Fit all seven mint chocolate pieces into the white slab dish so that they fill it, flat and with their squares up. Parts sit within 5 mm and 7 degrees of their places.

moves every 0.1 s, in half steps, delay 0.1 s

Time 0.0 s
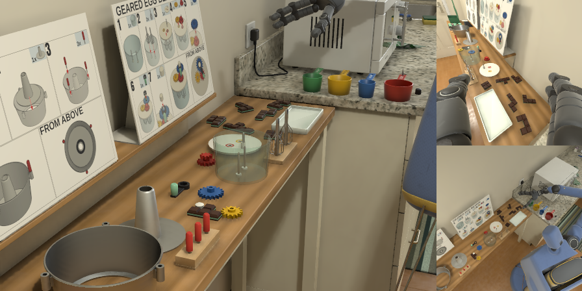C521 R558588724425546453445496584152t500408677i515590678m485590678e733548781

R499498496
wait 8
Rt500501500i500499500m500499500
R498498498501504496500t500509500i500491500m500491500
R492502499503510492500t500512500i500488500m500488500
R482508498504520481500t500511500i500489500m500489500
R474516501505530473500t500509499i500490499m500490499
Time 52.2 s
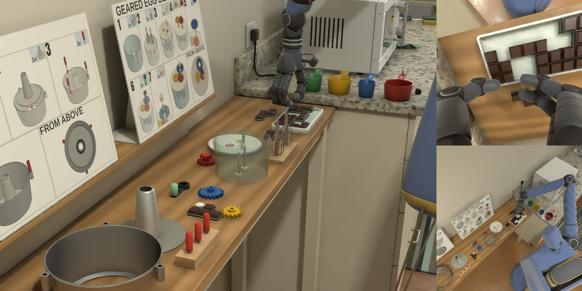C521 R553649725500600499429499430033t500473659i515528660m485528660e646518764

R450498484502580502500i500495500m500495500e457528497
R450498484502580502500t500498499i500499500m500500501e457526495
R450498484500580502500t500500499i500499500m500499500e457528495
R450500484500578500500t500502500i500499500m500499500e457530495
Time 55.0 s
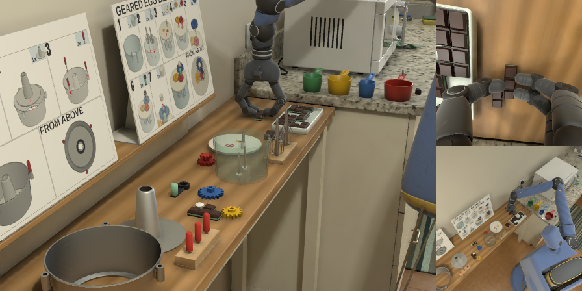C521 R533655720500600500405500530016t500481659i515519661m485519660e627532761

Rt500502498i500497498
Rt500505497i500496498m500499498
hold
Rt500505498m500497499
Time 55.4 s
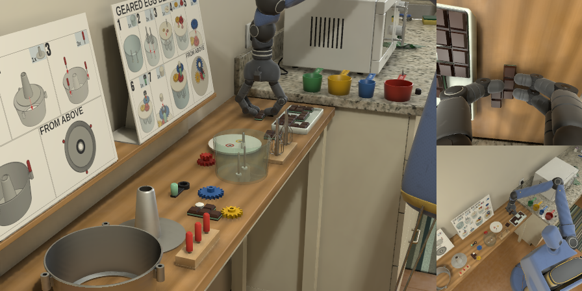C521 R533656720500600500405500530016t500480658i515518660m485518660e627532761

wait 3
R502492498
R502484498
R499470496
R499462496500498500500
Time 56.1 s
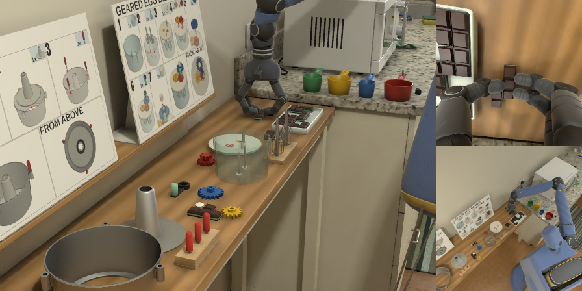C521 R533654720500600500405500530015t500480659i515518660m485518660e628531761

R503462496500490500500e509476493
R509470493500478500500i500495498e511474493
R517482488500456500500e511478495
R524492485500438500500e514480496
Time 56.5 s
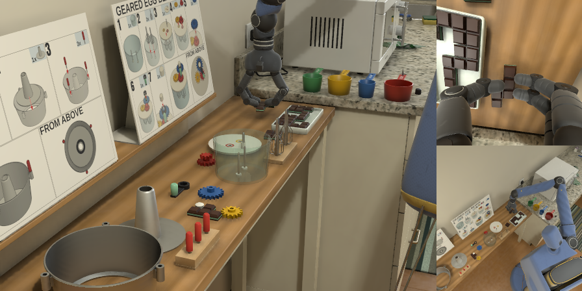C521 R534647719500600500402500519015t500480659i515518660m485518660e631525760

R530496482500426500500e514480496
R532496482500420498500e516478496
R532496480500418498500e516478496
R534498480500418498500e516478496
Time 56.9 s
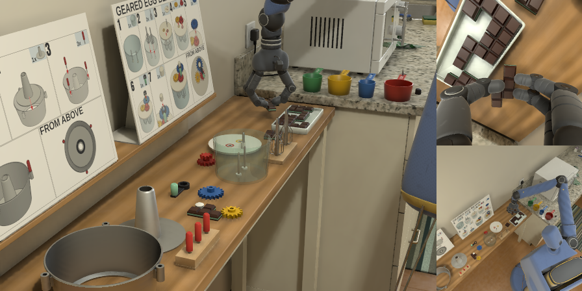C521 R541647716500600500406500465015t500480659i515518660m485518660e634520758

R534496480500416500500e518478496
R534496480500416500500e518478496
R534498480500418498500e516480496
R532498480500418498500e515478494
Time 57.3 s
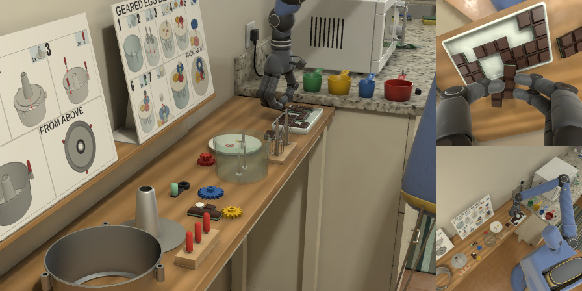C521 R548647712499600500443500418015t500480659i515518660m485518660e638514757

R532498480500418498500e515478494
R534498480500418500500e517478494
R534496480500418500500e517478494
R534498480500418498500e515480494
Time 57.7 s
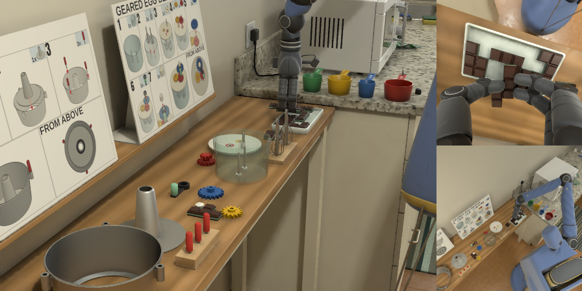C521 R555647708499600500499500400015t500480659i515518660m485518660e641509755

R534498480500418498500e513482492
R534498480500416498500e515482494
R534498480500416500500e515482494
R532498480500418500500e515482494
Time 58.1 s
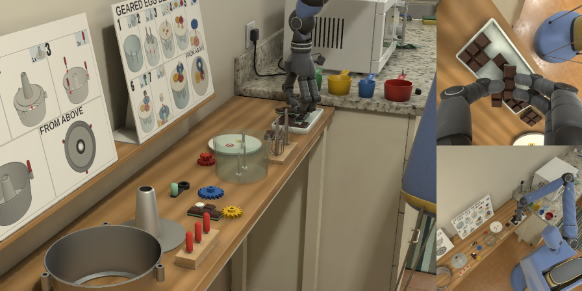C521 R562647704500600500556500417015t500480659i515518660m485518660e644504753

R530500482500426498500e511486495
R524502483500436498500e508492497
R517500488500454500500e506496499
R511502493500472500500e504500501
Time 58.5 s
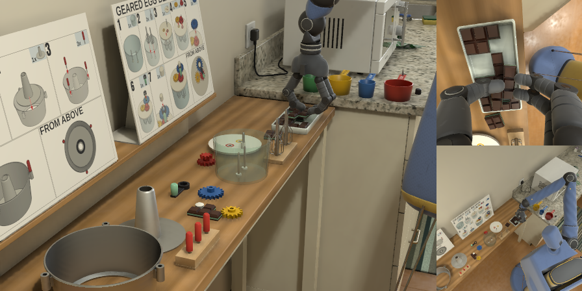C521 R567647701500600500589500455015t500480659i515518660m485518660e646502751

R503500496500488500500
hold
hold
hold
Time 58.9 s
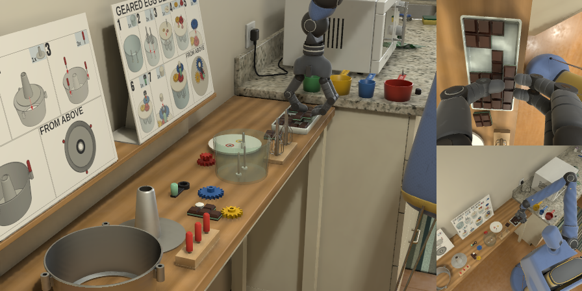C521 R568648701500600500593500463015t500480659i515518660m485518660e646501751

hold
R500500498496500501500
R498504500494498501500
R498506500
R498506498498500500500
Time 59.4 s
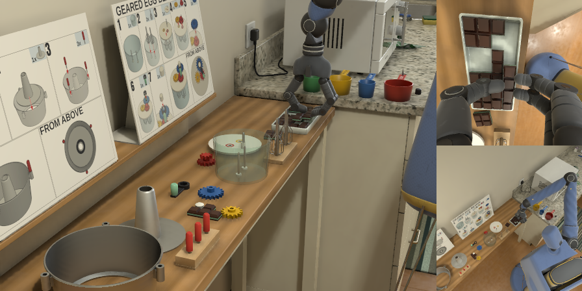C521 R568649701499600497593500463015t500480659i515518660m485518660e647503753

R499506496
R502506498
R502504498
R500502498
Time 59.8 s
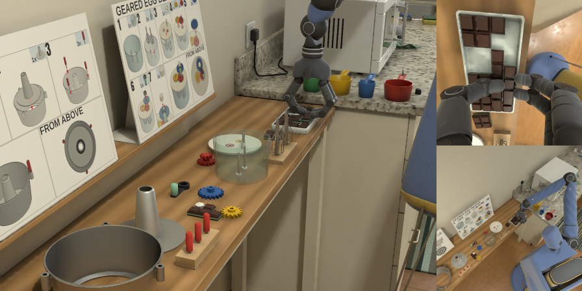C521 R568651701499600497593499463015t500480659i515518660m485518660e646504754

hold
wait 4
Rt500503499i500497499m500498499
Rt500499500i500499500m500499500
Rt500498500i500502500m500502500
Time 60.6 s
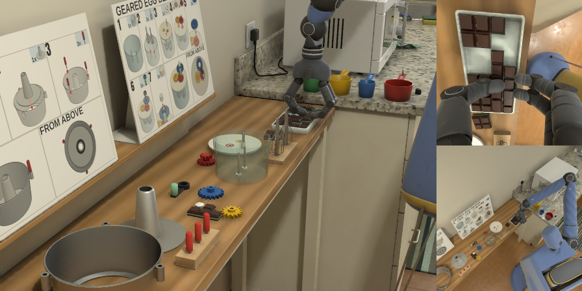C521 R568651701499600497593500463015t500480659i515518660m485518660e646505754

Rt500497500i500503500m500503500
hold
Ri500502500m500502500
hold
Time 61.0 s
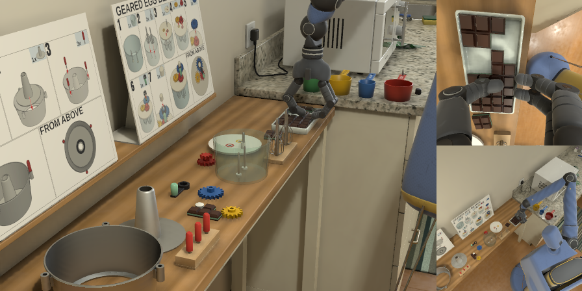C521 R568651701499600497593500463021t500477659i515521660m485521660e646505754

Ri500501500
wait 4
R499496496
R499492496
R493486489
R481480480502496500500t500496500i500504500m500504500
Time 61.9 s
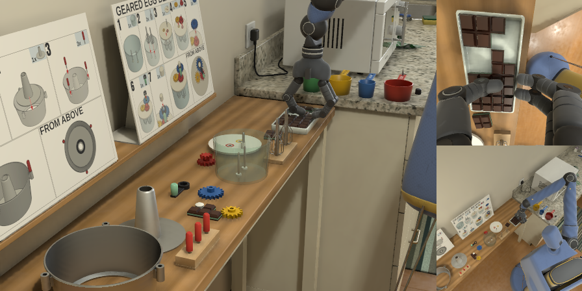C521 R567650700499600497593499463022t500477659i515521660m485521660e646504753

R459478461502492500500t500487501i500512500m500513500e460486467
R438478441502490500500t500488500i500512500e438486453
R424484427502490500500e421494446
R418492422502488500500t500497499e412502443
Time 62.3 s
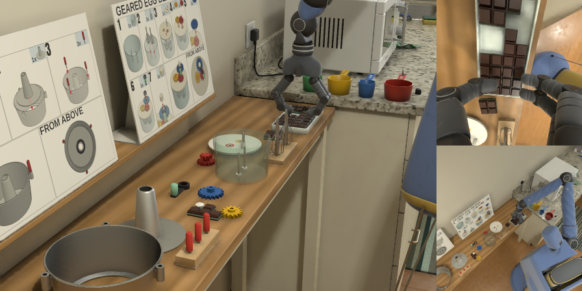C521 R556646690500600498595500469045t500465659i515533660m485533660e634501744

R422504427502488500500e412510443
R431514434502490502500e421516449
R452518452502492502500e441518465
R470516470500494502500e461516481
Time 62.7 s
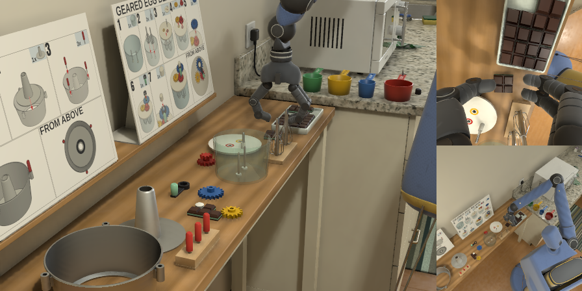C521 R542648677501600500597499476047t500464658i515534660m485534660e617503732

R486510486
R497506494
hold
hold
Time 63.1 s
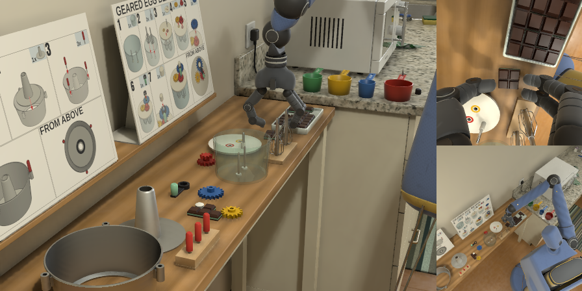C521 R540650676500600500597500478047t500464658i515534660m485534660e615504731

hold
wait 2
R500504498
R500512498502500500500
R500516498
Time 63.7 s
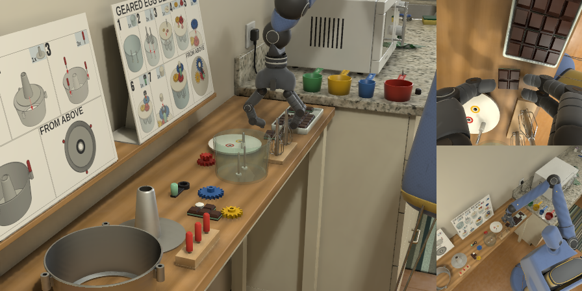C521 R540651676500600500597500478047t500464658i515534660m485534660e614505732

R500518498
R500516498
R500512498
hold
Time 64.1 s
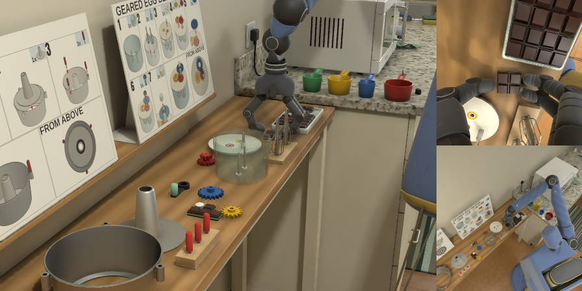C521 R540655676500600500597500478047t500464658i515534660m485534660e612507732

R500500498
Rt500503500i500496500m500496500
Rt500509500i500495500m500495500
Ri500495500m500495500
